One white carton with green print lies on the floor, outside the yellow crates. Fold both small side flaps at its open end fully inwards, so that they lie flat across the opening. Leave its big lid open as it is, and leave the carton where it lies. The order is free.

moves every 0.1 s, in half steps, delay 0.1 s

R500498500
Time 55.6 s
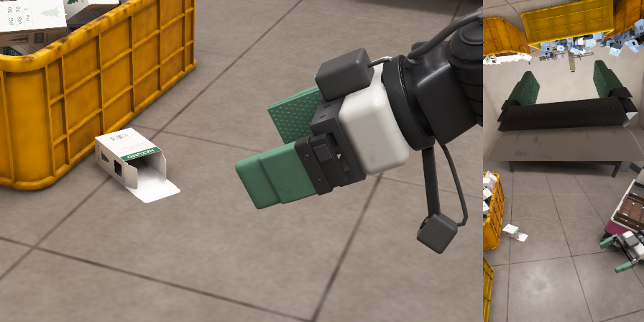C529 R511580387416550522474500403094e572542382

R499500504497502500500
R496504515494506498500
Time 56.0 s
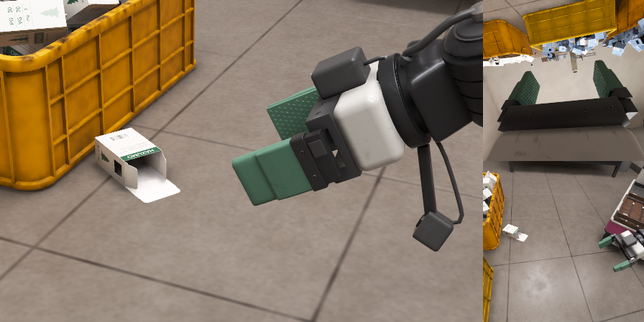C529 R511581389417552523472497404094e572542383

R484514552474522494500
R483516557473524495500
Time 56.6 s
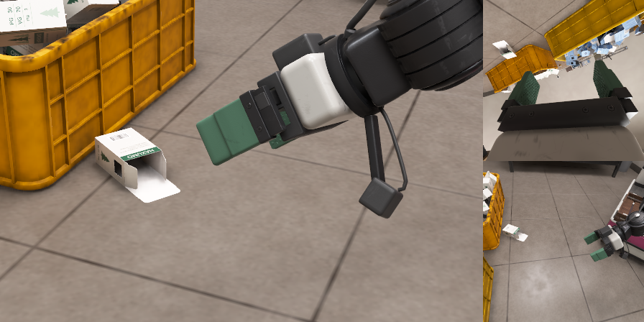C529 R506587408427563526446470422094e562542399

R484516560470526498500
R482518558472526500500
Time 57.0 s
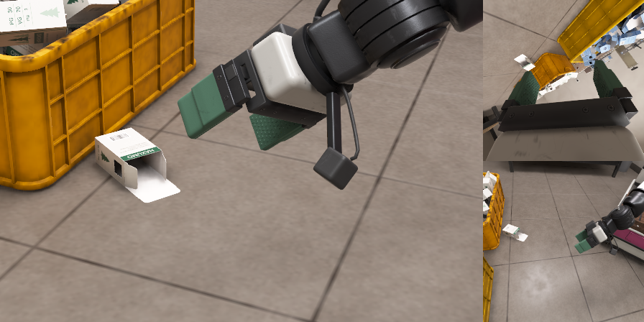C529 R503590419432568525434456439094e558543408

R483516557473528501500
R483516557474528499500
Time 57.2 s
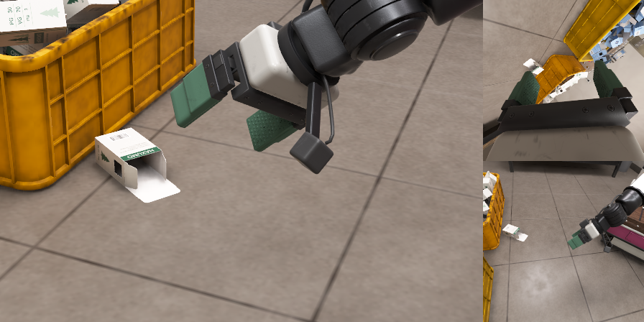C529 R500593427434571525427449454094e554544416

R483518557474528499500
R483518557475528502500
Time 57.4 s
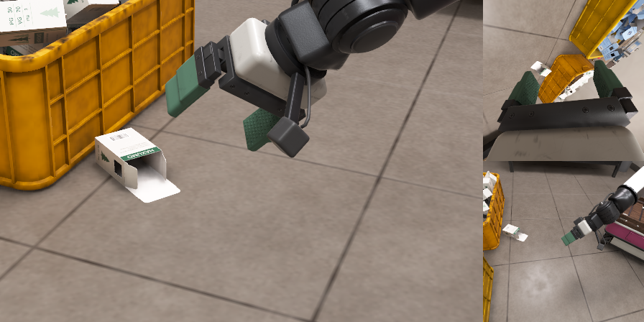C529 R499594431437573525424446464094e552545419

R483518557475530502500
R483518557475530502500
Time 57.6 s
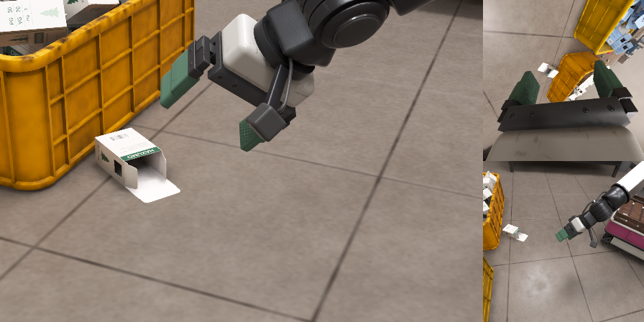C529 R498596437438575524421442477094e550546424

R482518558476530501500
R483518557476530501500
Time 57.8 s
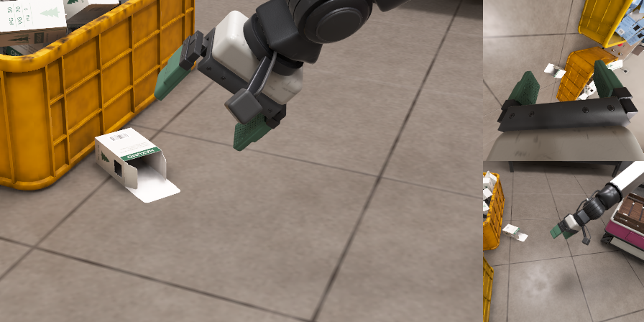C529 R495599445441577524420440495094e546548433

R483518557476530501500
R482518555475530502500
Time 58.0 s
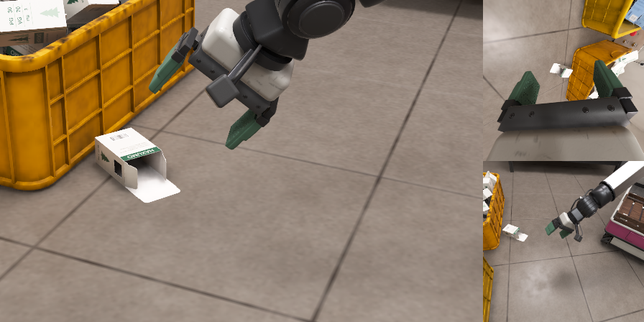C529 R494601450443579523420440506094e544549436

R482518555477530502500
R483520557477532502500
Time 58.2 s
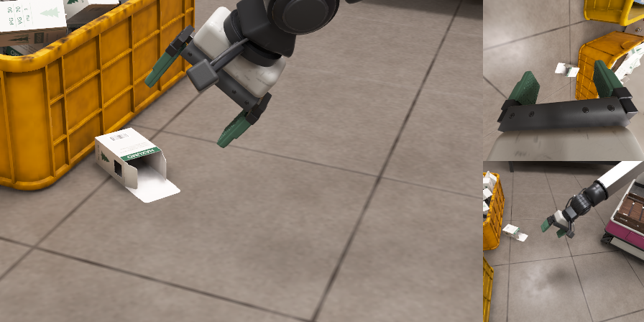C529 R492603456444580522422440521094e542550442

R483520557476532501500
R483520557477532499500
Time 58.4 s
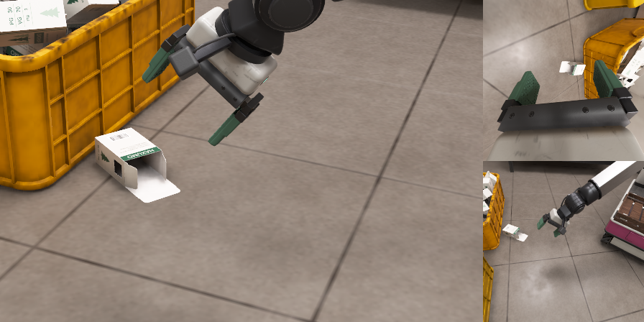C529 R490606463447582521427443538094e538552450

R483520557479532500500
R483520554479532500500
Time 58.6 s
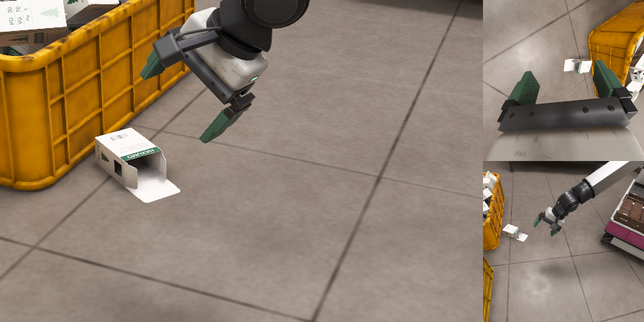C529 R489607468449584521431446548094e536553453

R485522555480532499500
R483522554480532499500
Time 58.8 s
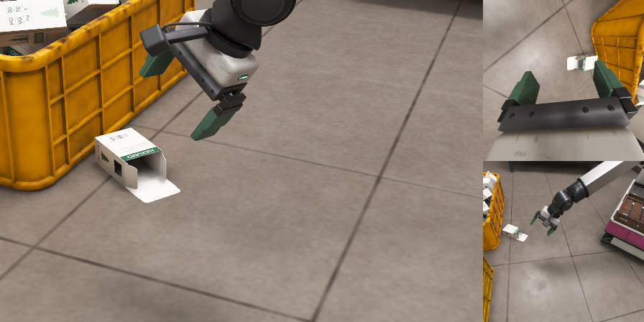C529 R487610474451585520437450560094e533555459

R482522555479532498500
R485522555479534498500
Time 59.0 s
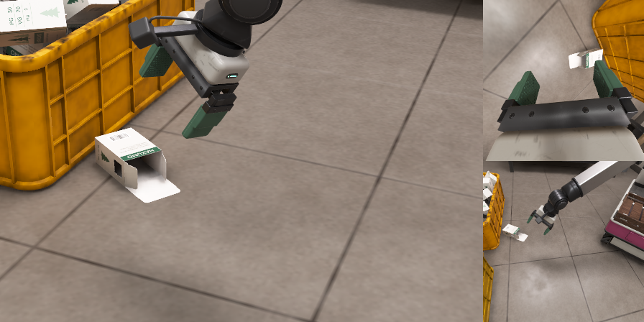C529 R486613480454587519445455571094e530557465

R483522554481534497500
R485524555483534496500
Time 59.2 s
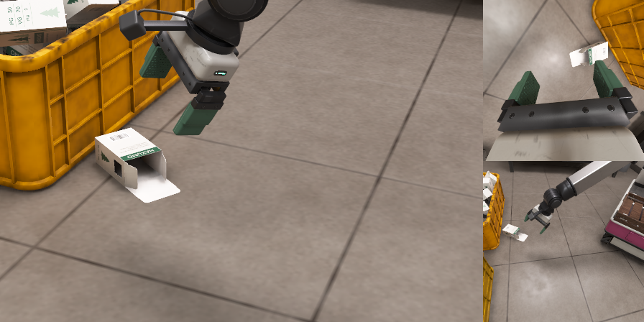C529 R484615486457589517454462580094e527558471

R484524552481534494500
R484524552481534494500
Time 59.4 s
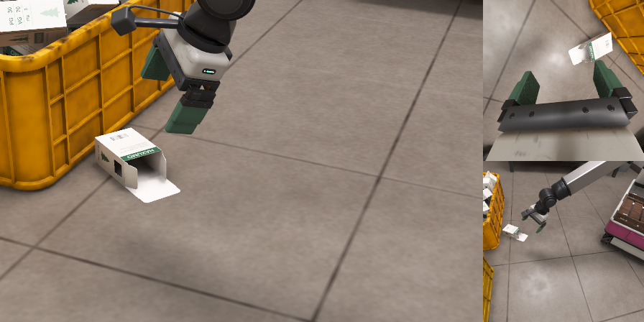C529 R483618491460590517464468588094e524560476

R484526552481534494500
R486526551482534493500
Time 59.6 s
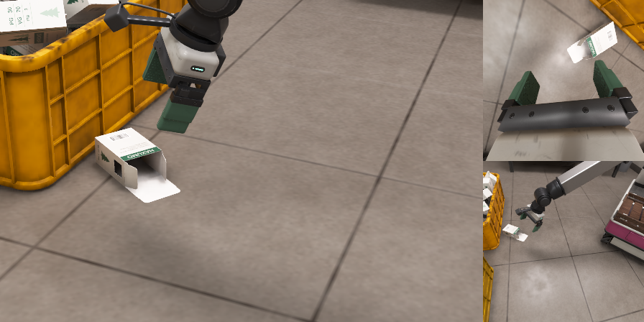C529 R481622498465593514478477595094e519563485

R487528549484534491500
R486528548484534491500
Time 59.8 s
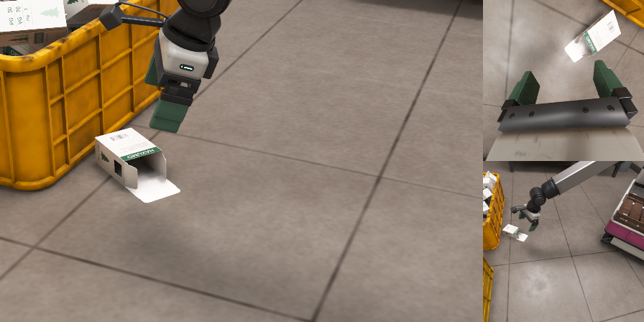C529 R480625504469594512490484598094e515566491

R487530546485534490500
R488532548486534488500
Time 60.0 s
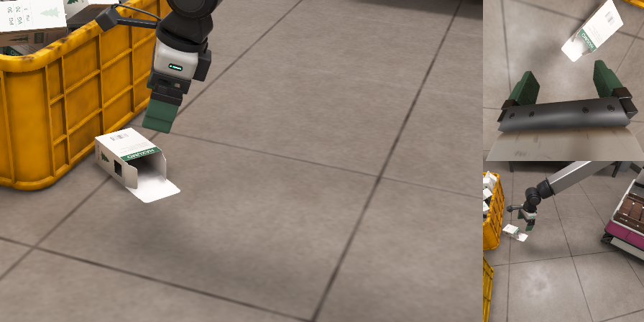C529 R478628508473596511499489599094e513567494

R488534545486534488500
R488536542488534487500
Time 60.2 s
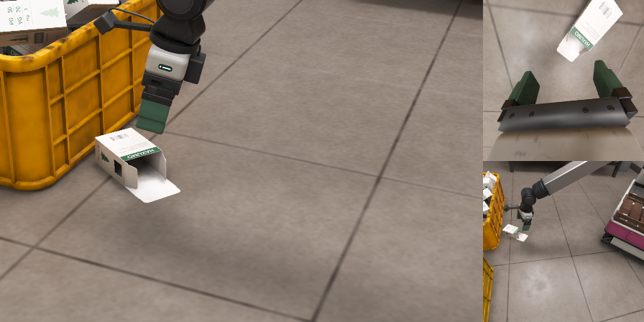C529 R477631513478597509511494599094e509570500

R490538539489534485500
R492540535490532484500
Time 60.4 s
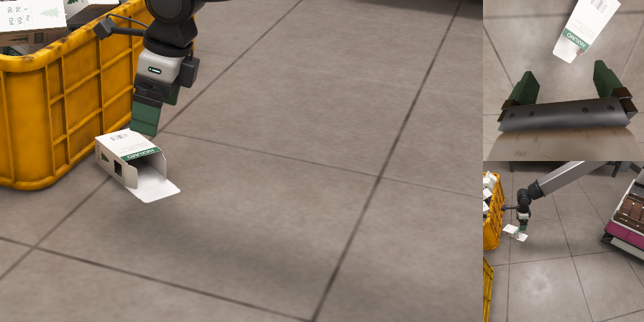C529 R476636517484598506523498597094e505573505

R494542526490530484500
R496542520490528484500
